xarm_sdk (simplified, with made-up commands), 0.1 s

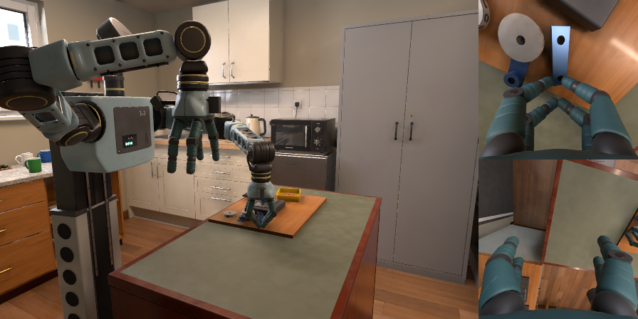R 480 -339 1144, 0 0 -100, 0 100 0, 112, tips 19 -66 131, 19 66 131, -19 66 131, -19 -66 131. L 539 7 889, 0 0 -100, 97 25 0, 10, tips 19 12 130, 19 -14 130, -19 -6 128, -19 6 128. Base. Camera 730 -905 1253, -27 95 -18, 96 27 -1
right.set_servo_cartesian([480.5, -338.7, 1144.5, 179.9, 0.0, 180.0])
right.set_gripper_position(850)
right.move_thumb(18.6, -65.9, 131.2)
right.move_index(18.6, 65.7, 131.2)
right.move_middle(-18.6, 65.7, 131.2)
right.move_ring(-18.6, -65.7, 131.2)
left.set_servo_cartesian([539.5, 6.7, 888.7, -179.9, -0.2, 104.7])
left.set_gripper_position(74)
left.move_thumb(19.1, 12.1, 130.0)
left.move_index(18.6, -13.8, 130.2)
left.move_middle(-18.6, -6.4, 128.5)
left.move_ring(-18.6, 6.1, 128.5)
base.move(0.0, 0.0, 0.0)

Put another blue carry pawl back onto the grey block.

right.set_servo_cartesian([481.1, -339.0, 1144.2, 179.9, -0.1, 180.0])
left.set_servo_cartesian([546.7, 3.1, 887.9, -179.9, 0.2, 94.2])
left.set_gripper_position(1)
left.move_thumb(18.1, 6.1, 127.0)
left.move_index(18.6, -2.2, 126.3)
left.move_middle(-18.6, -0.9, 126.3)
left.move_ring(-18.6, 0.6, 126.3)
base.move(-0.2, 0.2, 0.0)
